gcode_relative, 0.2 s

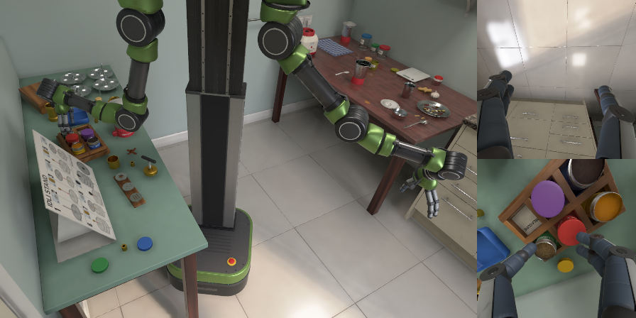R -42 -660 113, -1 -1 -100, 98 18 -1, 60, tips 0 -39 145, 12 37 146, -12 38 147. L 229 821 127, 6 13 -99, -89 -44 -11, 126, tips 0 75 145, 12 -74 147, -12 -74 147. Base. Camera 1104 145 1012, -75 -2 -66, -8 100 6

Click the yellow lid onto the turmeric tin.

T1 G91 G1 X14.3 Y-42.1 Z-9.4 A-0.1 B0.4 C5.9 S59.9
T2 G91 G1 X0.0 Y-0.4 Z0.3
